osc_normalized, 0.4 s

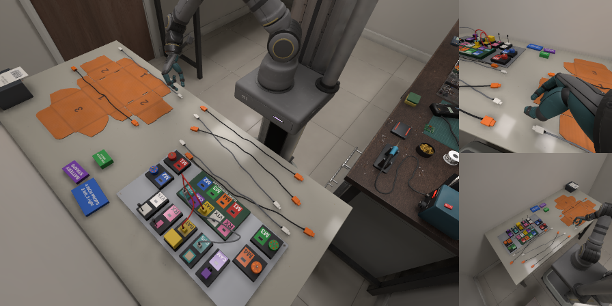R 313 -258 84, -2 59 -81, 99 -9 -9, 9, tips 12 24 104, 13 55 105, 5 37 63. Base. Camera 747 357 696, -45 -36 -82, -67 74 5

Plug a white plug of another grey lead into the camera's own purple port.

[-0.108, -0.303, -0.209, 0.149, -0.180, -0.096, 0.79, 0.000, 0.000, 0.000, 0.000, 0.000, 0.000, 0.000, 0.000, 0.000, 0.000, 0.000, 0.000]
